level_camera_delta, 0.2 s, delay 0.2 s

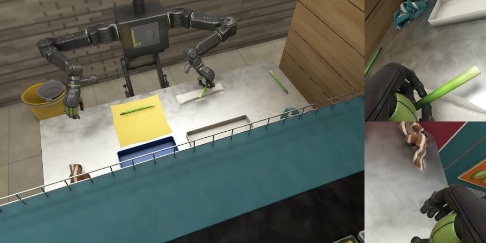R -559 1198 1062, -1 100 -1, -17 -2 -98, 42, tips 15 18 125, 21 75 126, 4 75 125, -13 76 122, -27 78 109. L 109 1242 1279, 0 100 0, -92 0 39, 4, tips 18 -33 106, 19 -59 107, 7 -45 65, -10 -42 58, -21 -41 52. Base. Camera 2164, -2 77 64, 100 2 0

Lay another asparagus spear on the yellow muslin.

R500500500500500500501i500500500m500500500r500500500l500500500 L425499470500523500496t500499498i501503498m500500500r500501500l500500500 B500500500
